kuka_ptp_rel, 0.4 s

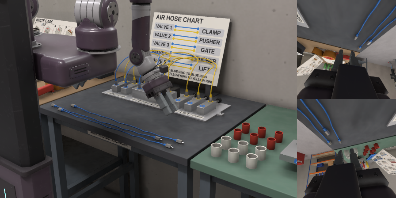R joints -13 40 53 94 -85 36 14, 320 -263 103, 0 -60 -80, 100 -5 4, 24. L joints -17 52 31 105 -86 35 20, 333 240 102, 2 60 -80, -100 -5 -6, 23. Torso joints 910. Base. Camera -730 -1020 621, 73 59 -34, 63 -78 -2

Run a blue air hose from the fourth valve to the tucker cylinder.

R: PTP_REL {A1 3.02, A2 11.19, A3 0.06, A4 -3.46, A5 -7.73, A6 7.85, A7 6.33}
L: PTP_REL {A1 -5.63, A2 10.24, A3 -0.02, A4 -4.87, A5 3.76, A6 6.27, A7 -0.42}
SET_torso({t1 -3.8})
